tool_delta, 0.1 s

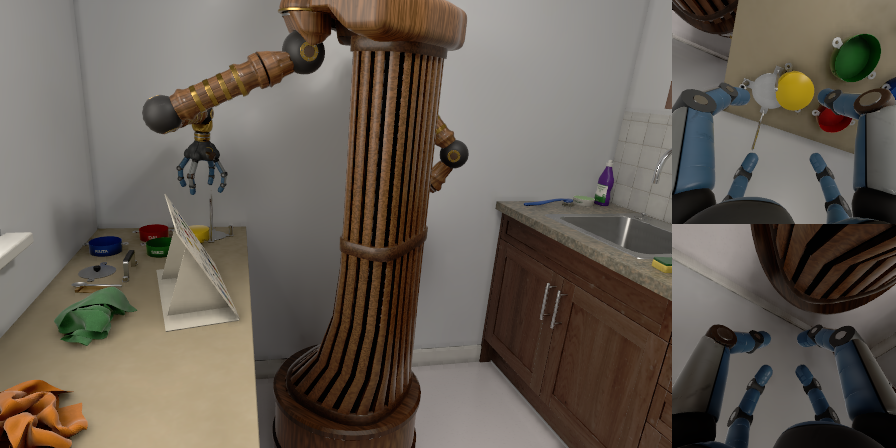R 135 830 1910, -21 97 13, -98 -21 0, 59, tips 0 -40 179, 39 0 178, 0 39 178, -39 0 178. L -508 427 1803, -5 100 5, -18 4 -98, 131, tips 0 75 179, 76 0 179, 0 -76 179, -76 0 179. Base. Camera 1447, 1 30 95, 100 -5 0

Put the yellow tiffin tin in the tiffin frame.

R500500500500500500501i500500500m500500500r500500500 L492505502501504517501t500500500i500500500m500500500r500500500 B500500500
